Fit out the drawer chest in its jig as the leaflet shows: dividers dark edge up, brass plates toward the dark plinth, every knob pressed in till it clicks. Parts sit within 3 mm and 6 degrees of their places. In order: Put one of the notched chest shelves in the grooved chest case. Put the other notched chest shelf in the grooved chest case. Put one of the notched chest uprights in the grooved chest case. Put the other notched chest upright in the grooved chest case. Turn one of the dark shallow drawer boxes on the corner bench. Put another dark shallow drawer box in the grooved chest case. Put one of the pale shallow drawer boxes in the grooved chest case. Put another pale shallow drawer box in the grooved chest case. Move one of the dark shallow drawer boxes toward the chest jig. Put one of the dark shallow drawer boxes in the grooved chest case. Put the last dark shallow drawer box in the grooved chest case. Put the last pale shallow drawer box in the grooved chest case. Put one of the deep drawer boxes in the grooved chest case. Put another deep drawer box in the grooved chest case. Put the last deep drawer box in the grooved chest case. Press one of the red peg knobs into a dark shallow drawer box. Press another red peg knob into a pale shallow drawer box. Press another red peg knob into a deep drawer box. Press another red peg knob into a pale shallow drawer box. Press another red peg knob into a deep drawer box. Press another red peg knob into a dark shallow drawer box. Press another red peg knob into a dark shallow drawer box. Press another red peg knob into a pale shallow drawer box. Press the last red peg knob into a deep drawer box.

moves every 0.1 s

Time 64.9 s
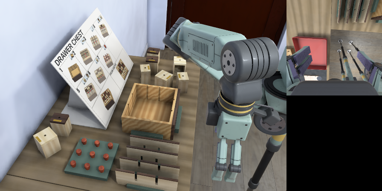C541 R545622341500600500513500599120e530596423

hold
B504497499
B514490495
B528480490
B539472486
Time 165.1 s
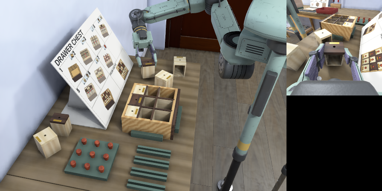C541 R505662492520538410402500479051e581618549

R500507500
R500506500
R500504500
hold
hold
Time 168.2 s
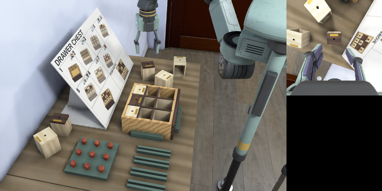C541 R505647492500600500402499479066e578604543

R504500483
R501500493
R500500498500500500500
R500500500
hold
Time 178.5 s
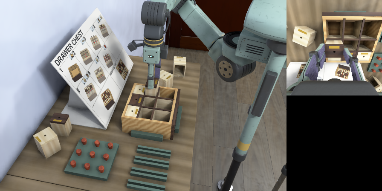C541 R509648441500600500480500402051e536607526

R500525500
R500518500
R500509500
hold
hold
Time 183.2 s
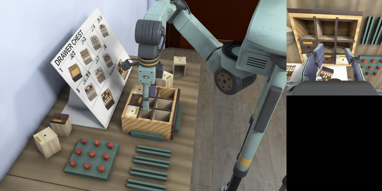C541 R505651421500600500484500401059e529608506

R494497496500492500500
R487494492501482500500
R477490485501470500497
R468485479501460500500
R464483477501454499500
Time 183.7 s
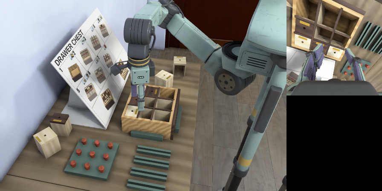C541 R496647415500600501523501403061e519611498

R462483476502450499500e474498463
R461483475502449499500e478495462
R461481475501450500500e484488461
R458481476501451499500e485490459
R453480480501455499500
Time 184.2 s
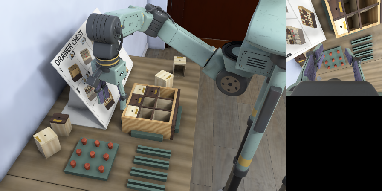C541 R476638402502600504591500458061e508608477

R447484491501471499500
R440489504502488500500
R437493511502498501500e495491466
R437497512502500502500e496491462
R440507512503501502500e495499460
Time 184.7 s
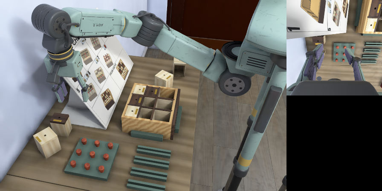C541 R446632402503600507599498483061e503606457

R448521510
R465538507
R482547504501500502500
R493542503
R498527501
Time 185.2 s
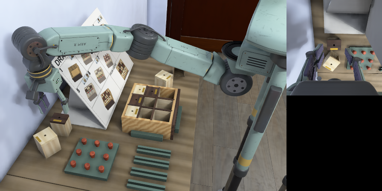C541 R430650405503599510599499483061e499615451

R500513500
hold
hold
hold
R500507500
R500514499
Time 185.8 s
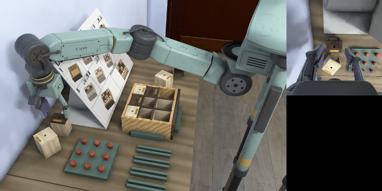C541 R430654405502600510598500483061e498616453

R500517499500499500500
R500513499
R500507499
hold
hold
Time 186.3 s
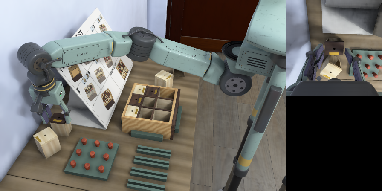C541 R430659405502600510599500484061e498619455

R500500500500500500480
hold
hold
hold
hold
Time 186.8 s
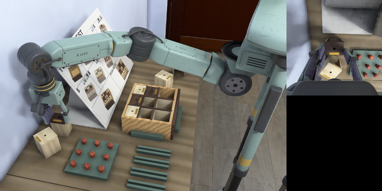C541 R430659405502600510599500484051e498619455

hold
R500498500
R500489500
R500478500
R500475500
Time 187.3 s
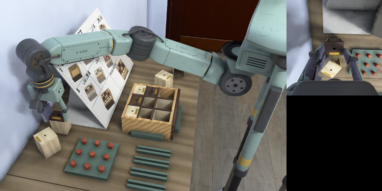C541 R430655405502600510599500484051e498617453

R501479500
R500488500
R500495500
hold
hold
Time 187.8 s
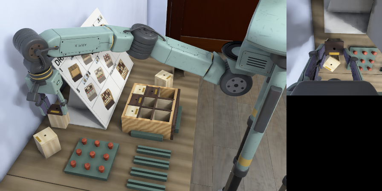C541 R430649405502600510599500484051e499614451

hold
R508493498
R518484494499500501500
R532474490
R543470488499500502500
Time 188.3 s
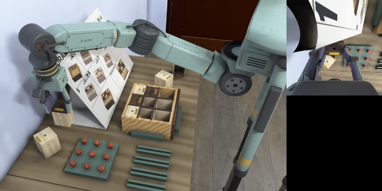C541 R437644403500600509599501484051e501611455

R552477485498500502500
R558486483498499501500
R561495486498494500500
R562498490499487500500
R557500501499473499500e507506528
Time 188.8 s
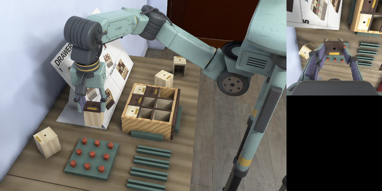C541 R467637396495600506600505493051e506605469

R553500511500460498500e505513529
R547500518501452498500e509508532
R543500520502451499500e512503530
R542500520503450499500e515500529
R540501520503451499500e514503526
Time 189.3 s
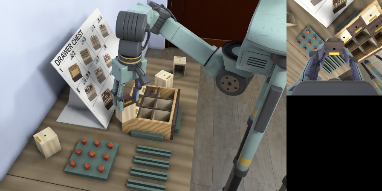C541 R491637404491600503574505567051e512608485

R537501519503453499500e517499525
R533502517503459499500e513502521
R524504512503470499500e507505514
R514506507502483499500e505503509
R506505503501492499500e505499505
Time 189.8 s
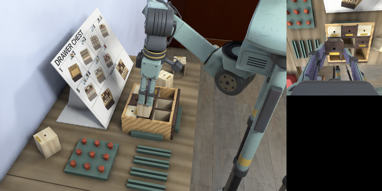C541 R506639412490600502522500598051e517609495

hold
hold
hold
R499504500
R500507500
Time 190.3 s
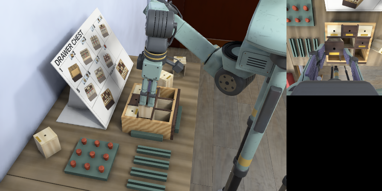C541 R506640412491600502519500598051e518609496

R500506500
hold
hold
R500500499
R500501499
R500509500
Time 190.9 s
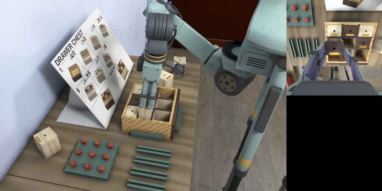C541 R506642412491600502519500598051e518610496

R500518500
R500525500
R500528500
R500524500
R500517500
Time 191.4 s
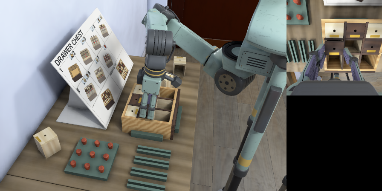C541 R506654412491600502519500598051e517616498

R500509500
hold
hold
hold
R500499500500500500515
R500500500500500500508
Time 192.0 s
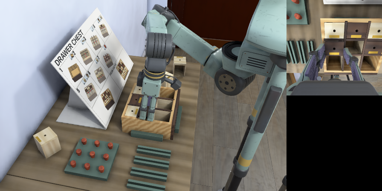C541 R506655412491600502519500598053e516617498

R500500500
hold
R500497500
R500492500
R500489500
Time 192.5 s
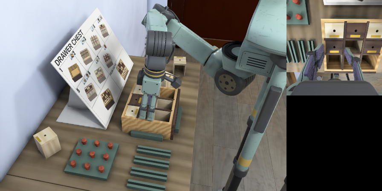C541 R506653412491600502519500598059e517616498

R500490500
R500494500
hold
hold
hold
B496498500
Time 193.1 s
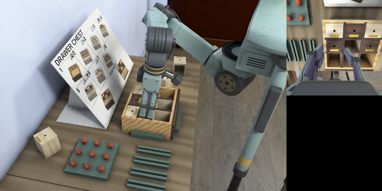C541 R506651412491600502519500598059e517615498

B484495500
B472491500
B467490500
B474492500
hold
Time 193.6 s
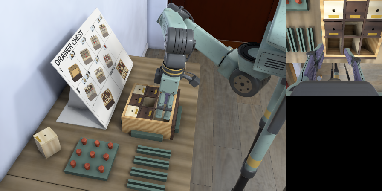C541 R520651410490599502519500598059e529615496

hold
hold
hold
hold
hold
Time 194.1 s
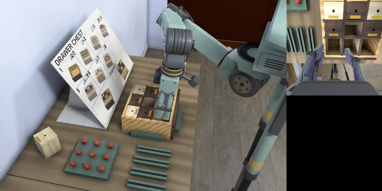C541 R519651410491600502519500598059e529615496

hold
B504505500
B511513500
B518521500
B520523500
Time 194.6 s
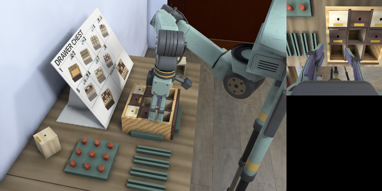C541 R511651407491600502519500598059e524615493

B517520500
hold
hold
hold
hold
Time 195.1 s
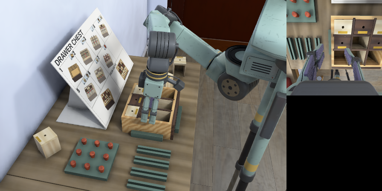C541 R507651405491600502519500598059e518615491

hold
hold
hold
B498497500
B491490500
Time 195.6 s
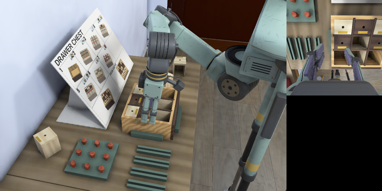C541 R508652405491600502519500598059e518615491

B483481499
B478476498
B480478499
B488487500
hold
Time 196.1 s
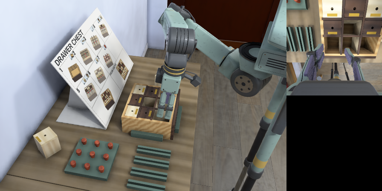C541 R520651410490600502520500598059e531615496

hold
hold
hold
hold
hold
B501501500
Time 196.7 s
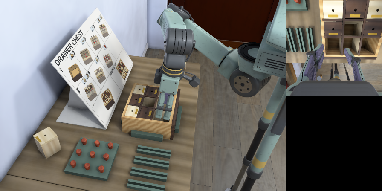C541 R519651410491600502520500598059e530615496

B507507500
B515517501
B522524502
B522524502
B517517501
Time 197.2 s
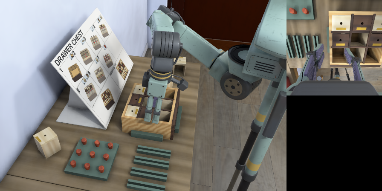C541 R508652405491600502519500598059e519615491

hold
hold
hold
hold
hold
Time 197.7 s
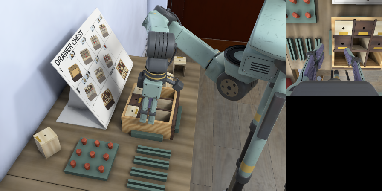C541 R506651405491600502519500598059e517615491

hold
hold
B496496500
B488488500
B480480499
B477477499
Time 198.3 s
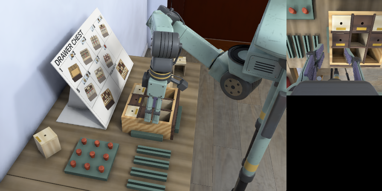C541 R512651407491600502519500598059e523615493

B481481499
B490490500
hold
hold
hold
